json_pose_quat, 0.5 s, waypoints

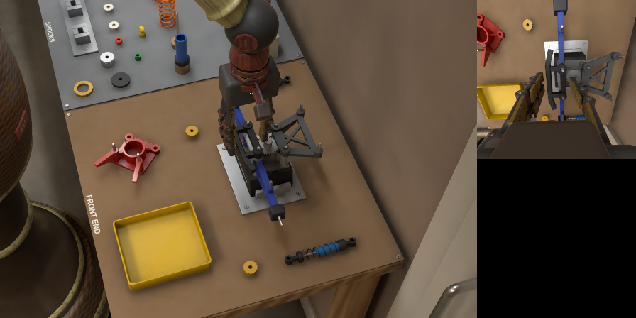R 653 -22 130, 1 1 -100, 89 45 1, 53. Camera 738 -822 1191, -7 57 -82, 99 15 2
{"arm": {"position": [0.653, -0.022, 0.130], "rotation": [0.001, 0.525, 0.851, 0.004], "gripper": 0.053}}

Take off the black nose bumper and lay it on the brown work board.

{"arm": {"position": [0.652, -0.022, 0.130], "gripper": 0.034}}
